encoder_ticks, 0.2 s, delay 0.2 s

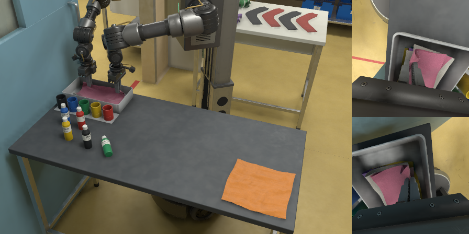R joints 84 9 -124 72 -55 4 12, 563 -139 55, 0 0 -100, -59 -81 0, 2. L joints 80 -9 -118 84 -63 -8 147, 424 -35 56, 0 0 -100, 60 80 0, 8. Torso joints 866. Base. Camera 610 1635 1142, -23 -76 -61, -96 28 1
2999,2150,641,2866,1423,2093,2188,2,2953,1943,707,3003,1333,1960,3724,8,866,0,0,2048

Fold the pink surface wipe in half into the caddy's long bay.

2994,2159,639,2876,1427,2083,2188,0,2926,1941,735,2988,1306,1937,3711,6,867,0,0,2048
